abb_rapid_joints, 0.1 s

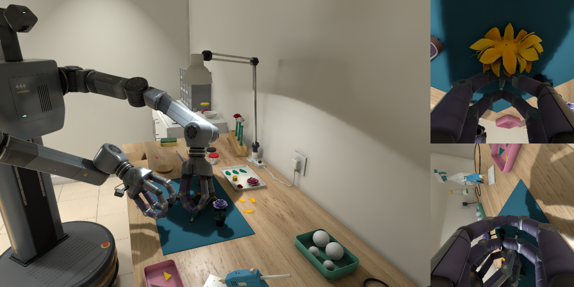R joints 93 33 -125 99 12 -55 -68, 809 -65 87, 86 2 -50, -50 -1 -86, 0, tips 22 0 168, 22 14 169, -22 10 160, -22 -10 160. L joints 86 13 -114 31 -51 61 14, 846 40 37, 15 -35 -92, 99 11 12, 6, tips 22 13 175, 22 -12 175, -22 -6 175, -22 7 175. Torso joints 547. Camera 1266 -674 599, -41 84 -36, 90 44 1
T_ROB_R: MoveAbsJ [92.6,33.2,-125.2,99.3,12.0,-54.6,-68.3], vmax, fine, tool0;
T_ROB_R: g_MoveTo 0.0;
T_ROB_R: Set_thumb [22.1,0.4,167.9];
T_ROB_R: Set_index [22.1,13.9,169.2];
T_ROB_R: Set_middle [-22.1,9.9,160.2];
T_ROB_R: Set_ring [-22.1,-9.7,160.4];
T_ROB_L: MoveAbsJ [85.6,12.8,-113.7,31.1,-50.9,60.7,13.6], vmax, fine, tool0;
T_ROB_L: g_MoveTo 6.2;
T_ROB_L: Set_thumb [22.1,13.3,175.4];
T_ROB_L: Set_index [22.1,-12.2,175.3];
T_ROB_L: Set_middle [-22.1,-5.9,174.8];
T_ROB_L: Set_ring [-22.1,6.9,174.6];
Set_torso [547.3];

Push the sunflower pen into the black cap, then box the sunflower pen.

T_ROB_R: Set_thumb [22.1,13.5,159.0];
T_ROB_R: Set_index [22.1,-0.6,163.5];
T_ROB_R: Set_middle [-22.1,0.1,154.0];
T_ROB_R: Set_ring [-22.1,0.3,154.5];
T_ROB_L: g_MoveTo 0.0;
T_ROB_L: Set_thumb [22.1,-18.2,156.9];
T_ROB_L: Set_index [22.1,31.7,145.7];
T_ROB_L: Set_middle [-22.1,36.4,144.0];
T_ROB_L: Set_ring [-22.1,-34.9,144.6];
